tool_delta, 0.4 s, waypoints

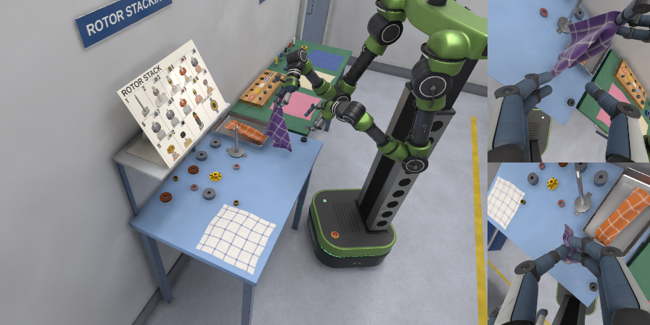R 185 875 1279, -42 86 -28, -24 20 95, 0, tips 0 -6 142, 12 7 145, -12 7 144. L 323 906 1210, -61 74 27, -11 -41 90, 50, tips 0 34 146, 12 -33 147, -12 -33 147. Base. Camera 1153, 2 70 71, 100 -2 0

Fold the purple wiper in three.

R517481501498513501500t500518490i500485493m500485493 L495466505491509524501t500501500i500499500m500499500 B500500500
